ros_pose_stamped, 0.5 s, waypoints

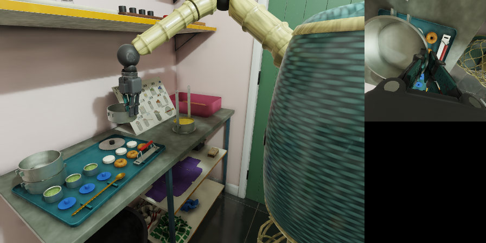R 745 -109 208, 8 0 -100, -99 7 -8, 7. Base. Camera 192 504 471, 42 -83 -37, -90 -44 -3
pose: {position: {x: 0.7450, y: -0.1092, z: 0.2080}, orientation: {x: -0.682, y: 0.730, z: -0.026, w: 0.030}}
gripper: {position: 0.0068}
base: {forward: 0.0000, left: 0.0000, turn_left: 0.000}

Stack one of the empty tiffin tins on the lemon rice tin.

pose: {position: {x: 0.7323, y: -0.3042, z: 0.2388}, orientation: {x: -0.672, y: 0.738, z: -0.049, w: 0.044}}
gripper: {position: 0.0000}
base: {forward: 0.0001, left: 0.0000, turn_left: 0.000}
